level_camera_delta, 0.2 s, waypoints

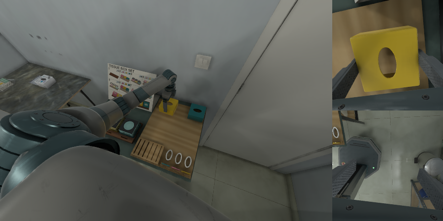R 435 287 10, 0 100 0, 86 0 -52, 128. L 18 742 594, 0 100 1, 40 -1 92, 114. Base. Camera 838, 0 81 59, 100 0 0

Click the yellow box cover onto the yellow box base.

R499500500500500500500 L458470466499499500486 B500500500
